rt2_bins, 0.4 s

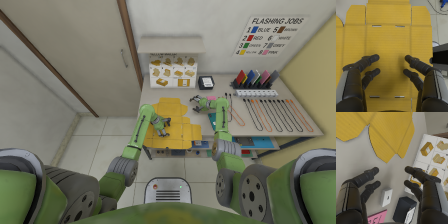R 677 -206 70, 56 47 -68, 56 38 73, 56, tips 18 -36 146, 18 36 147, -18 37 147, -18 -36 147. L 468 12 38, -2 -42 -91, -100 6 0, 56, tips 18 36 147, 18 -36 147, -18 -36 147, -18 36 147. Base. Head 0 56. Camera 104 -1 809, 56 0 -83, 0 -100 0

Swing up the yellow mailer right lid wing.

0 144 145 109 133 110 139 141 128 128 128 128 128 128 128 128 128 128 128 128 128 128 128 128 128 128 143 128 128 128 128 128 128 128 128 128 128 128 128 128 128 128 128 128
